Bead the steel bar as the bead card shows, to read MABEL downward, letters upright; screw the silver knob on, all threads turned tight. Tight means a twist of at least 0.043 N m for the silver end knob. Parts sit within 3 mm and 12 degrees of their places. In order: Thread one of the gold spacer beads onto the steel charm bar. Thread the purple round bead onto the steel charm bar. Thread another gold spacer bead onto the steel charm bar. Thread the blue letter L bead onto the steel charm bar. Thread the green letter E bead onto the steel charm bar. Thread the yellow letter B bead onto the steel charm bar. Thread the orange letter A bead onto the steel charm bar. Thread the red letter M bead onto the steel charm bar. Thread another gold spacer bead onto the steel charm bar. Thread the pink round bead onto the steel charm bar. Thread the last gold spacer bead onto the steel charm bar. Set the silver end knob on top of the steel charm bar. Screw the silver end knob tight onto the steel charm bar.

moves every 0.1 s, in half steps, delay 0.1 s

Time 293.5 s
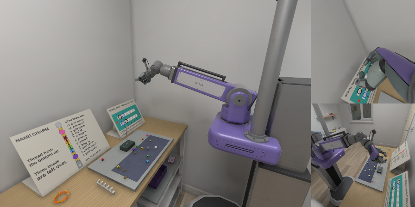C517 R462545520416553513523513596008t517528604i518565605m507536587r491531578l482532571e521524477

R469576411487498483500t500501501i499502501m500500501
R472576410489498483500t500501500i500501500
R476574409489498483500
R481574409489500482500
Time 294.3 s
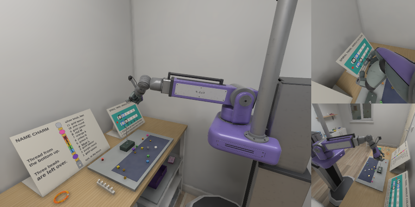C517 R452573487428569505527521594005t517530604i518565605m506536587r492532578l482532570e507539453

R495572405498500482500
R497572404498500480500
R502574403498500480500
R505574405500500481500
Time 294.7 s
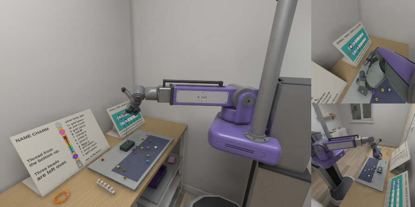C517 R450590466438579504530519593005t517530604i518565605m506536587r492532578l482532570e501548438

R510572404502500482500
R514570403505500480500
R516570404507500481500
R519568407506500483500
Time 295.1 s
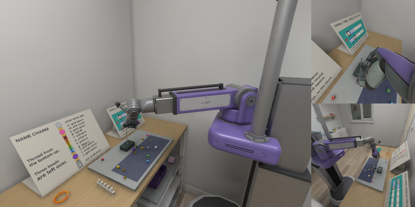C517 R452604447448585506533513594005t517530604i518565605m506536587r492532578l482532570e496558422

R522562417507500486500
R523554428506500487500
R520544441506500489500
R519534452505500491500
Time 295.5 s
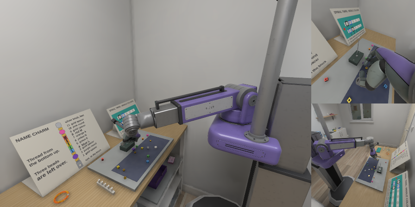C517 R456617431457590511534505594005t517530604i518565605m506536587r492532578l482532570e495568406

R514524465505500493500
R510516476
R506508489501500496500
hold
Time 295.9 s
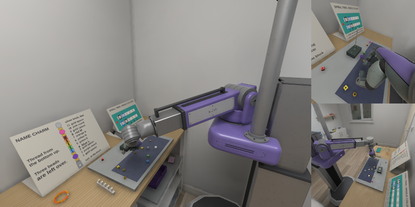C517 R458622424461591514534500594005t517530604i518565605m506536587r492532578l482532570e495574398

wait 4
R501498503
hold
hold
hold
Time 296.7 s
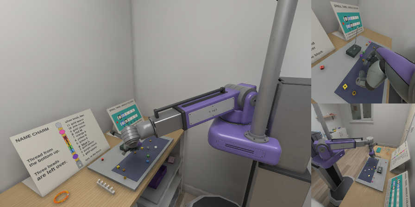C517 R459623423462591514534499594005t517530604i518565605m506536587r492532578l482532570e495574398

R498502495498500495500
R494508487494500487500
R489524477491500478500
R488538473490498473500
R490552467488498466500
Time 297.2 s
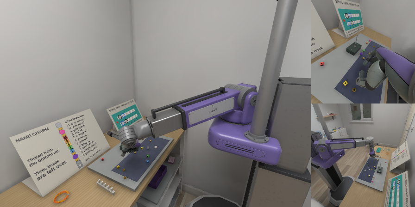C517 R458625421469594511534500594005t517530604i518565605m506536587r492532578l482532570e491574396

R493556466486498466500
R496550469488500468500
R498540476490500473500
R501528484492500480500
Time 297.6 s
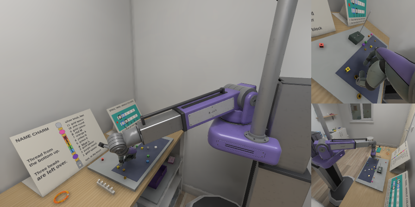C517 R457636414489599504533500594005t517530604i518565605m506536587r492532578l482532570e480581393

R502516488494500487500
R502506494
R501500498499500497500
hold
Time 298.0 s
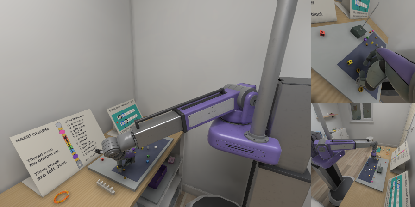C517 R457640411499600500533500594005t517530604i518565605m506536587r492532578l482532570e475584392

hold
hold
R502506501
R499514502
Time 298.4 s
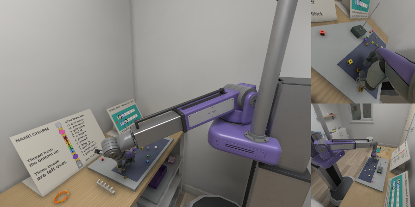C517 R457640411500600500533500594005t517530604i518565605m506536587r492532578l482532570e475584392

R499520502
R499522502
R502520501500498500500
R500516500
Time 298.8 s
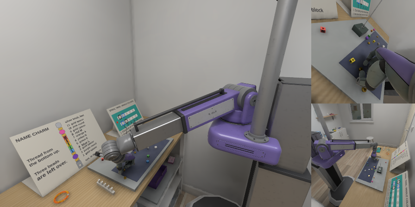C517 R457644411500600500533500594005t517530604i518565605m506536587r492532578l482532570e474587392

R500510500
R499506502
hold
hold
R502500501
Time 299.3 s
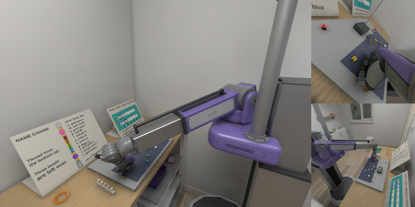C517 R457646411500600500532500595005t517530604i518565604m506536587r492532578l482532570e474589392

Ri499501501
hold
Rt500503500i500498501
Rt500505500i500496500
hold
Ri500496500
Rt500502500i500496500
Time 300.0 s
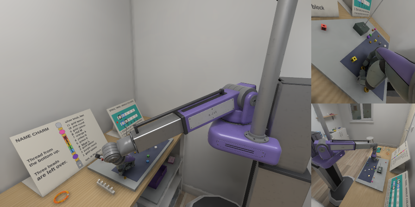C517 R457646411500600500532500595000t517534604i518562604m506536587r492532578l482532570e474589392

Ri500496500
Rt500498500i500499500
Rm500500498r500499499l501500499
Rt500499499r500499498
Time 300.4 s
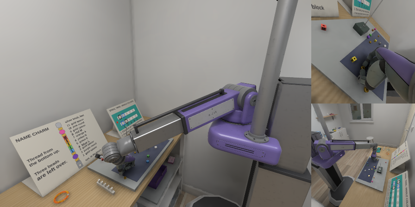C517 R457646411500600500532500595000t517535604i518560605m506536587r492532578l482532570e474589392

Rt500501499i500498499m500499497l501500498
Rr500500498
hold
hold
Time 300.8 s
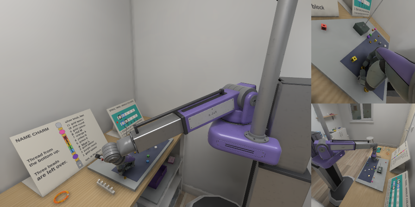C517 R457646411500600500532500595000t517534603i519560604m506535584r492531576l482532569e474589392

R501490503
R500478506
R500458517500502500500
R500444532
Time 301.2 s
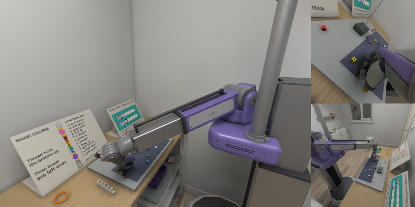C517 R457645411500600500532500595000t517534603i519560604m506535584r492531576l482532568e474588392

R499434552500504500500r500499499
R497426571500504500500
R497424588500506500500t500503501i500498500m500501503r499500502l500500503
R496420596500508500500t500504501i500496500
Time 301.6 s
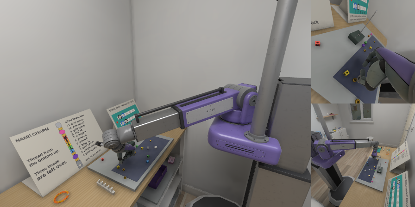C517 R456633420500600500534500594000t517535603i519559603m507535584r492530576l482532568e474578400

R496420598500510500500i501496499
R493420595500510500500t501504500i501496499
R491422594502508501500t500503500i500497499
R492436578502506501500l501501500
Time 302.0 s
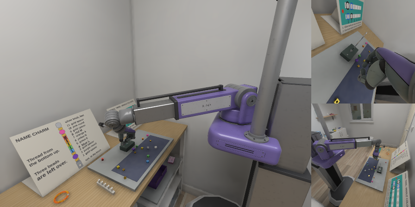C517 R455618438500600499540501592000t517539604i520555603m507536587r491531578l481532571e472565416

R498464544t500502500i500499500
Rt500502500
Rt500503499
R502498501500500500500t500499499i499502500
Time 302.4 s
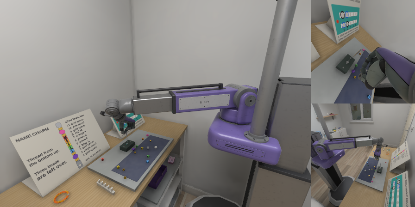C517 R454610448500600499542501591000t517541605i520554603m507536587r491531578l482532570e471558425

R502504494t500495499i499505501
R503512484t500492501i499508502
R505526468t500490500i498510501
R506536453i499507501
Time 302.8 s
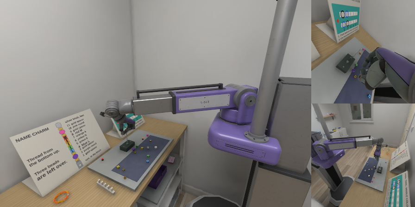C517 R454610447500600499542501591000t517539604i519557604m507536587r491531578l482532570e471559424

R507550437500498500500
R510560423
R510568415500496500500
R509568412500492500500
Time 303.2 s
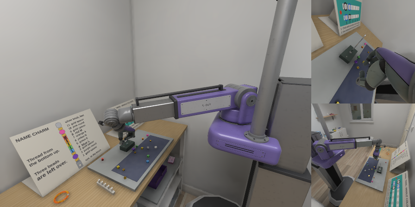C517 R455620436500600500542500591005t517530604i518565605m507536587r491531578l482532570e471567414

R509564419500490500500
R509556425498492499500
R506546439497492501500
R504538451
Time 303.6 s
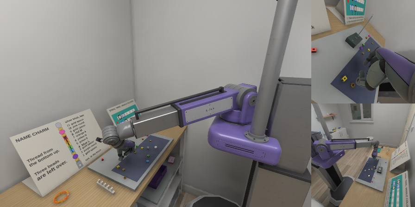C517 R456633419500600501537499593005t517530604i518565605m507536587r491531578l482532570e473578399

R504528465500496500500
R503522480500498500500
R503514492
hold
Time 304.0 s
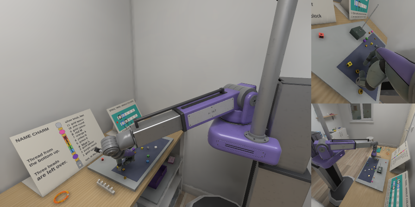C517 R457639412500600501534499594005t517530604i518565605m507536587r491531578l482532570e474583393

hold
hold
R499504502
R499512502498498499500
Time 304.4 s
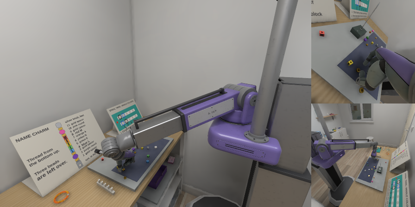C517 R457640411500600500534500594005t517530604i518565605m507536587r491531578l482532570e474584392

R497520501
R499522502
R500520500
R500516500
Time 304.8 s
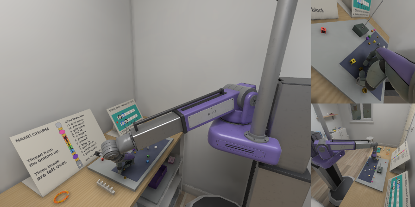C517 R456644412500600500533500594005t517530604i518565605m507536587r491531578l482532570e474587393

R500510500
hold
R501502503
hold
Ri500501501
hold
